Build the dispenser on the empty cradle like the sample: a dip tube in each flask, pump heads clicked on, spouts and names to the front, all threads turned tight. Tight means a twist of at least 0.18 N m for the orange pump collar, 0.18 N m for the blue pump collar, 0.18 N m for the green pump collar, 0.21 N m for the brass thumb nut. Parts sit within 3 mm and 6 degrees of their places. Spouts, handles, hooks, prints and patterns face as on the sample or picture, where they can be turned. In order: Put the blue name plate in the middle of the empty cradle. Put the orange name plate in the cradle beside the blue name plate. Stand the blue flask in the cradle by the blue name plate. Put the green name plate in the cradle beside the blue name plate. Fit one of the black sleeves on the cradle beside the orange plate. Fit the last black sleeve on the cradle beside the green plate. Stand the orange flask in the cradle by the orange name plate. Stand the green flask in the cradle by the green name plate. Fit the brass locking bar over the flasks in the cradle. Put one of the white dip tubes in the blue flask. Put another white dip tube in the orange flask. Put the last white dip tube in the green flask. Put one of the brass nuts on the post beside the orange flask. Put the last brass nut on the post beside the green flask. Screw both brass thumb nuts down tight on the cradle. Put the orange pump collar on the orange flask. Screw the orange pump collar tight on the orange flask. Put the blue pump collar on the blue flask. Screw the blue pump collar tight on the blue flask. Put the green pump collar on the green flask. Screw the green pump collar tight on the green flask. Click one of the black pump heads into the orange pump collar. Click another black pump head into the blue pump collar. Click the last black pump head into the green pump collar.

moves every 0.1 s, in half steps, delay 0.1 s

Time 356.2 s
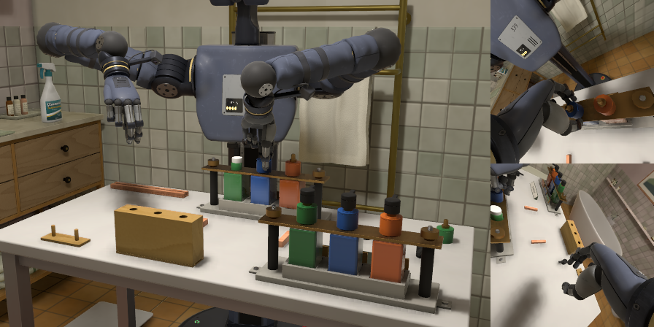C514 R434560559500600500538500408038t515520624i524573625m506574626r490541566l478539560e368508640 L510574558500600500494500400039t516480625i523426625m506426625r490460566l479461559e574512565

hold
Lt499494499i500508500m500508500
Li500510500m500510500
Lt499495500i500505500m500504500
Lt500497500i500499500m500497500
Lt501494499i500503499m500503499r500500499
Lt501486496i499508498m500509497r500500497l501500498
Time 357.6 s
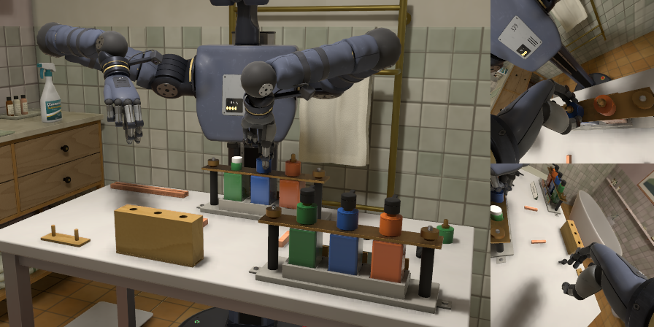C514 R434560559500600500538500408038t515520624i524573625m506574626r490541566l478539560e368508640 L510574558500600500494500400027t515474624i524434625m506431625r490460560l479461555e574512565

L501500498499512502500
L501500498500522500500t500486496m500510497r500499498l500499498
L501500498501532498500t500484496i499509498r500499498
L501500498500536500500t499482495i499510497m500511496
L501500498498538499500t498481494r499499499l500499499e478494498
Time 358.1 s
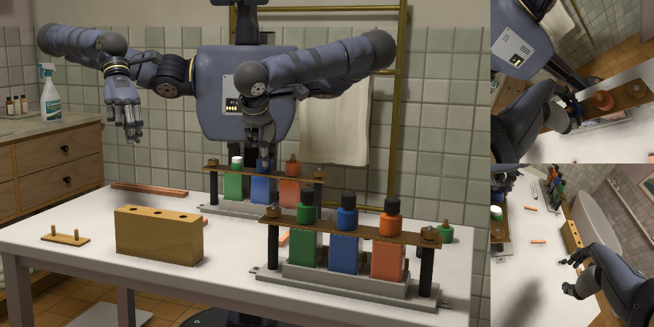C514 R434560559500600500538500407038t515520624i524573625m506574626r490541566l478539560e368508640 L510574558499600501475500403026t519474624i524434625m506432625r490459557l479460552e571512564

L501500498498538499500t495482494m500511496r499499499l500499499
L501500498500536500500i498510497
L504500498500534500500t491482494r500498499l500499499
L504500498498532499500e484492500
L500500500500528500500t490483495
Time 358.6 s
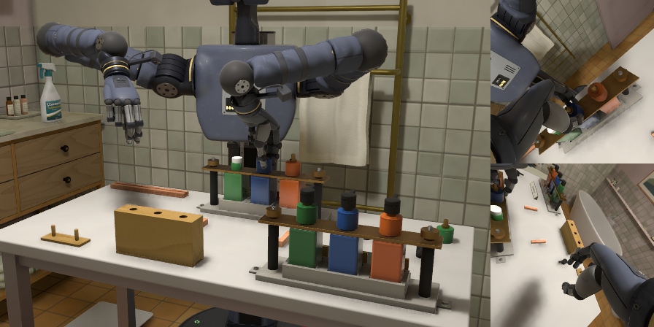C514 R434560559500600500538500408038t515520624i524573625m506574626r490541566l478539560e368508640 L510574558499600500446500416024t520473623i523436625m505432625r490457556l478458551e566512564

L499498502500524500500
L499500502500518500500
L499500502t489483494i500506498m501511496
hold
hold
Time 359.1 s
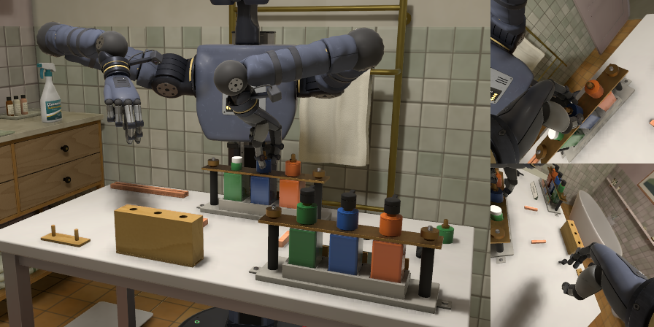C514 R434560559500600500538500408038t515520624i524573625m506574626r490541566l478539560e368508640 L510574558499600500434500425023t521472624i524437624m505432625r490457556l478458551e564512563

Lt487483494i499505499
Lt493492498i499503500m501506499
Lt500501500i499500500m500501500
Lt500502500i500499500m500499500
Lt500503500i500497500m500497500
L500500500500490500500t499503500i501496500m500496500
L500500500500470500500t497505500i500493500m500495500r500501502l500501501
L500500500500450500500t496505500i500493500m501497499r500504504l501503503e523498503
